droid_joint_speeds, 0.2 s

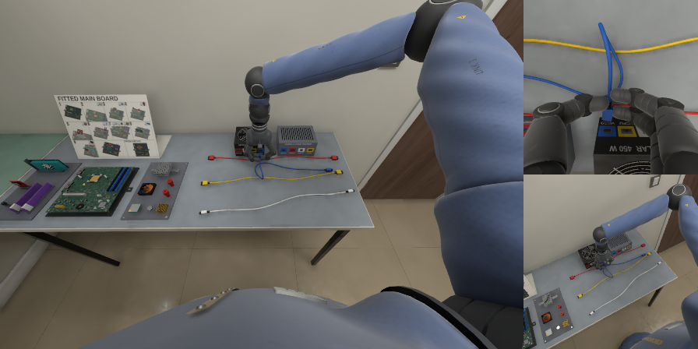R joints 104 19 -114 104 -67 9 86, 723 1 847, 0 1 -100, 4 100 1, 3, tips 0 -15 159, 15 8 159, -15 13 161. Torso joints 638. Base. Camera 134 -4 1448, 63 0 -77, -1 -100 0

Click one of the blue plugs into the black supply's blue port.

[0.00, -0.01, -0.06, -0.04, 0.07, -0.12, -0.34, 1.00, 0.000, 0.000, 0.000, 0.000, 0.000, 0.000, 0.000, 0.000, 0.000, 0.000, 0.000, 0.000, 0.00]
